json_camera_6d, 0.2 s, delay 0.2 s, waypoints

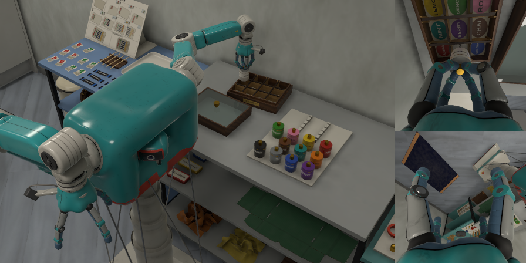R -247 198 1018, 3 76 65, 60 -53 59, 126, tips 0 -73 123, 72 0 123, 0 72 123, -72 0 123. L 218 -300 2152, 3 76 65, 19 63 -75, 10, tips 0 12 123, 12 0 123, 0 -11 123, -11 0 123. Base. Camera 2109, -3 -76 -65
{"right": {"position": [-0.247, 0.198, 1.018], "rotation": [-0.796, -0.374, 0.476, 0.605, -0.530, 0.594], "gripper": 0.126, "thumb": [0.000, -0.073, 0.123], "index": [0.072, 0.000, 0.123], "middle": [0.000, 0.072, 0.123], "ring": [-0.072, 0.000, 0.123]}, "left": {"position": [0.218, -0.300, 2.152], "rotation": [0.981, -0.147, 0.125, 0.190, 0.630, -0.753], "gripper": 0.010, "thumb": [0.000, 0.012, 0.123], "index": [0.012, 0.000, 0.123], "middle": [0.000, -0.011, 0.123], "ring": [-0.011, 0.000, 0.123]}, "base": [0.000, 0.000, 0.000]}

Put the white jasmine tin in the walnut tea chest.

{"right": {"position": [-0.246, 0.199, 1.018], "rotation": [-0.796, -0.375, 0.476, 0.605, -0.530, 0.594], "gripper": 0.126, "thumb": [0.000, -0.073, 0.123], "index": [0.072, 0.000, 0.123], "middle": [0.000, 0.072, 0.123], "ring": [-0.072, 0.000, 0.123]}, "left": {"position": [0.218, -0.292, 2.159], "rotation": [0.981, -0.145, 0.128, 0.191, 0.631, -0.752], "gripper": 0.000, "thumb": [0.000, 0.000, 0.116], "index": [-0.007, 0.000, 0.111], "middle": [0.000, 0.007, 0.111], "ring": [0.008, 0.000, 0.111]}, "base": [0.000, 0.000, 0.000]}
